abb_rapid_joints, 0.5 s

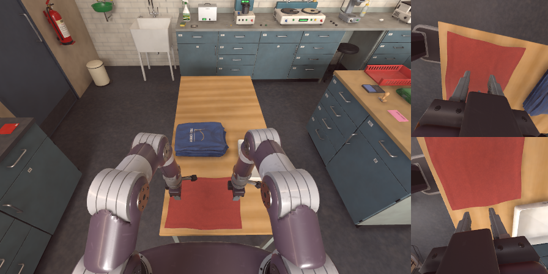R joints -6 62 28 82 1 6 -86, 445 -148 955, 4 1 -100, 100 2 4, 43. L joints -8 55 41 72 0 8 99, 447 137 957, 6 -1 -100, 100 2 6, 43. Torso joints 977. Base. Head 0 48. Camera 23 0 1851, 67 0 -75, 0 -100 0
T_ROB_R: MoveAbsJ [-6.0,61.7,27.7,81.8,1.3,6.1,-86.4], vmax, fine, tool0;
T_ROB_R: g_MoveTo 43.0;
T_ROB_L: MoveAbsJ [-7.7,55.1,41.2,71.9,0.0,8.1,98.7], vmax, fine, tool0;
T_ROB_L: g_MoveTo 42.5;
Set_torso [976.5];
Set_base [0.0,0.0,0.0];
Set_head [0.0,48.0];

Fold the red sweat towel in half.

T_ROB_R: MoveAbsJ [-5.3,66.1,23.0,74.9,0.5,15.9,-86.3], vmax, fine, tool0;
T_ROB_L: MoveAbsJ [-4.1,60.0,35.6,65.7,-0.7,18.0,95.9], vmax, fine, tool0;
